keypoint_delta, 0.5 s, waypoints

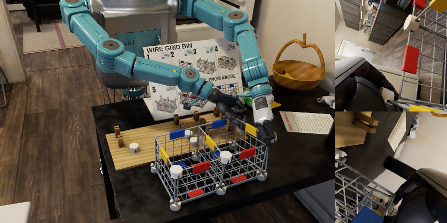R 240 541 782, 41 36 -84, 88 10 47, 6, tips 15 31 125, 15 62 126, 7 43 75. L 303 538 666, 38 87 -31, 28 21 94, 0, tips 15 -35 122, 18 -55 123, 7 -46 62. Camera 681, 0 54 84, 100 0 0

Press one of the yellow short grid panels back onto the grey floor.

R504500502506501503495499497t500510500i500497499m500500500 L500500500501501505498499496t499489496i500511496m500501501
